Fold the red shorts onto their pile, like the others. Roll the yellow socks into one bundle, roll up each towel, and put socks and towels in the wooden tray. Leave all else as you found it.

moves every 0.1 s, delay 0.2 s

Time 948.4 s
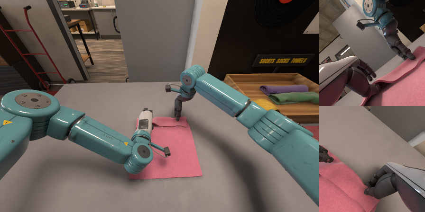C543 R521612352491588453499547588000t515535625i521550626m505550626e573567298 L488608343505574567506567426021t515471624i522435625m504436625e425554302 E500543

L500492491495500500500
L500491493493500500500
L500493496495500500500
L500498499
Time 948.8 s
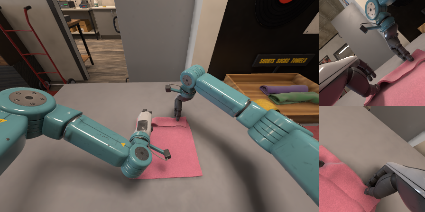C543 R521612352491588453499547588000t515535625i521550626m505550626e573567298 L488605339505579562506561421021t515471624i522435625m504436625e423552302 E500543

hold
hold
L498497501497500500500t500503500i500497500m500497500
L496493503493501500500
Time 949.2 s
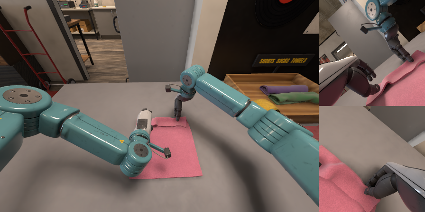C543 R521612352491588453499547588000t515535625i521550626m505550626e573567298 L488605339505580560506560420021t515471624i522435625m504436625e422551302 E500543

L493490505489503499500e483479497
L492489506487503499500e479477495
L493489507486503499500e480480494
L494491508485503499500e483482494
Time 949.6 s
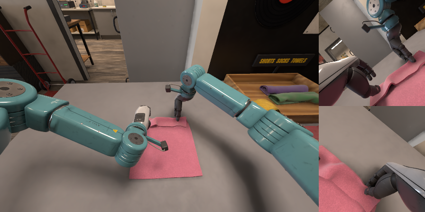C543 R521612352491588453499547588000t515535625i521550626m505550626e573567298 L486602340506586551504550414026t515474624i522433625m504433625e418547301 E500543

L496495510485502499500
R500500500 L498497510485500499500
L500499510485500500500
L501500511485500500500
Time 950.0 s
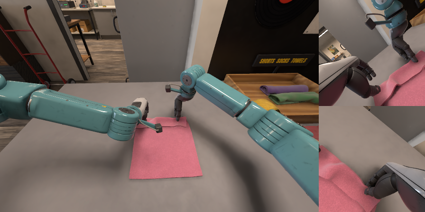C543 R521612352491588453499547588000t515535625i521550626m505550626e573567298 L484599343509596527502527404027t515474624i522432625m504433625e410538298 E500543

L500502513485500500500
L500503514485500499500e507494502
L500504514485500499500
L500506514486500500500
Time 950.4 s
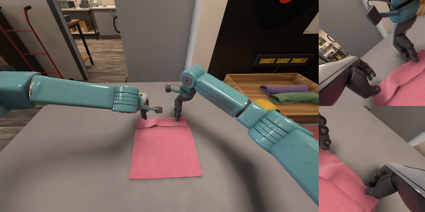C543 R521612352491588453499547588000t515535625i521550626m505550626e573567298 L484600348509599505502505400027t515474624i522432625m504433625e412535299 E500543

L500507512489500500500
L500506509492500500500
hold
L500501501499500500500
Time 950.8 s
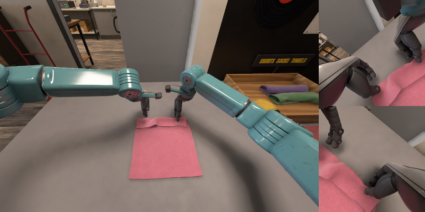C543 R521613352491588453499547588000t515535625i521550626m505550626e573567298 L484603352509599487502487401027t515474624i522432625m504433625e416536300 E500543

hold
hold
L500502500
L500505500499500500500
